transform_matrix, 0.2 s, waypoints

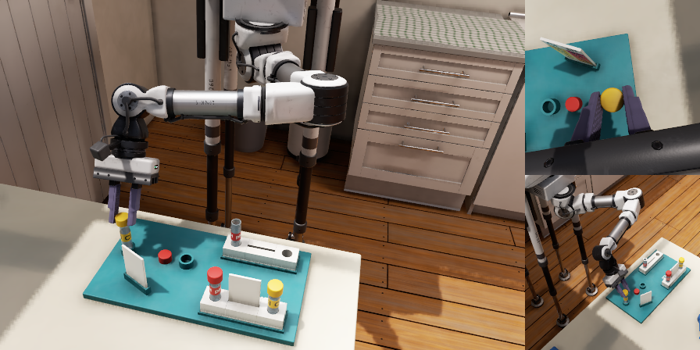R 746 -188 106, 50 -1 -86, -1 -100 1, 26. Camera 1374 138 716, -80 -8 -59, -14 99 5
matrix: 0.865 -0.007 0.502 0.746 -0.003 -1.000 -0.008 -0.188 0.502 0.006 -0.865 0.106; gripper: 0.026

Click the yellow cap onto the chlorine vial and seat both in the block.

matrix: 0.869 -0.007 0.494 0.746 -0.003 -1.000 -0.007 -0.189 0.494 0.005 -0.869 0.111; gripper: 0.000
